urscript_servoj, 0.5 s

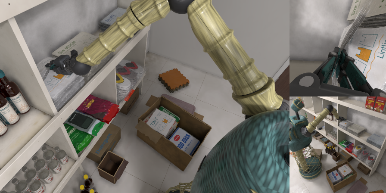R joints 128 5 26 91 36 33 -141, 1009 -33 1137, 90 4 -44, -43 -7 -90, 3. Torso joints 708. Camera 273 350 1782, 31 -57 -76, -83 -55 8
servoj([2.2389, 0.0806, 0.4473, 1.5888, 0.6237, 0.5786, -2.4570])
rq_move(248)
set_torso([0.708])

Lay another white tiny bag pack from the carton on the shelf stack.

servoj([2.2331, 0.0887, 0.4359, 1.6864, 0.6372, 0.5915, -2.4452])
rq_move(255)
